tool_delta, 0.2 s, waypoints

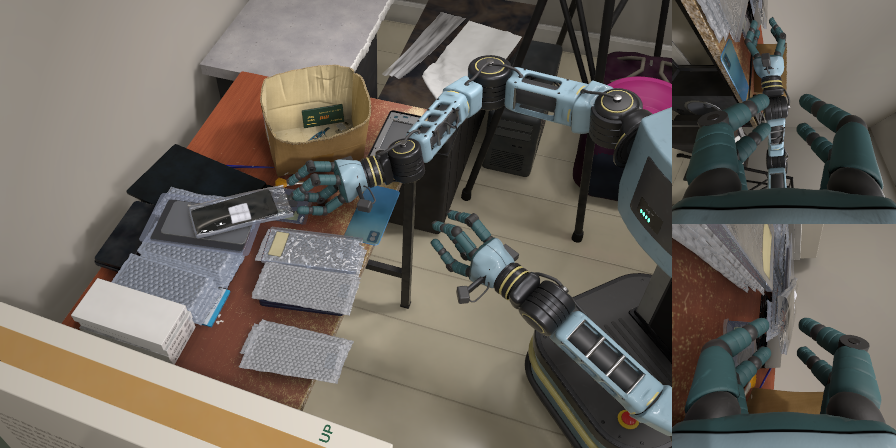R -126 1063 978, -96 13 -25, -12 -99 -3, 30, tips 19 -23 131, 19 23 131, -19 23 131, -19 -23 131. L 142 1009 832, -66 0 75, 0 -100 0, 30, tips 19 23 131, 19 -23 131, -19 -23 131, -19 23 131. Camera 1127, -4 76 65, 100 5 0

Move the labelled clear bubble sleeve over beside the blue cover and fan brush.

R501503512499500500499i500500500m500500500r500500500 L500500500500500500499i500499500m500499500r500501500
